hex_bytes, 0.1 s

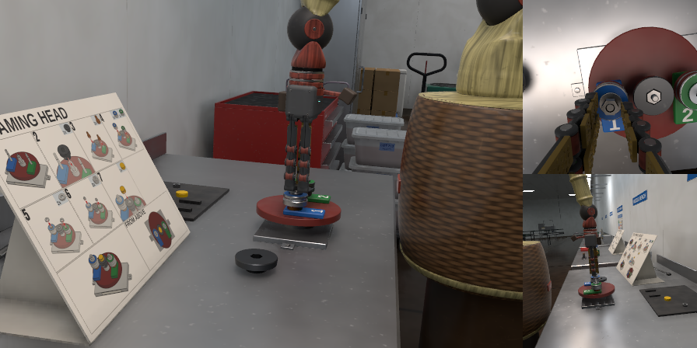R 85 253 1037, -1 100 0, 30 0 95, 26. Camera 373, 1 23 97, 100 -5 0

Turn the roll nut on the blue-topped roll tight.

8018118028037FF557CE2
